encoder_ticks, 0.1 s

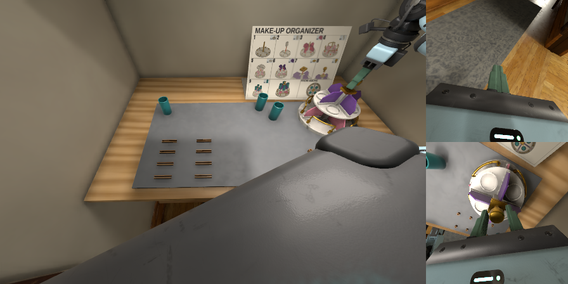R joints 60 91 -21 79 -91 101 -25, 382 -675 992, 1 0 -100, 23 -97 0, 38. L joints 30 19 -114 39 -85 45 -155, -161 267 388, -82 0 -57, 0 100 0, 0. Torso joints 397. Base. Head -25 56. Camera 182 -30 1289, 51 -24 -83, -42 -91 0
2730,3085,1811,2945,1012,3198,1763,38,2387,2260,754,2491,1082,2559,283,0,397,0,0,2048,1763,2685

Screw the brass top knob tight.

2722,3087,1816,2944,1015,3195,1450,38,2388,2260,753,2492,1082,2559,283,0,397,0,0,2048,1763,2685
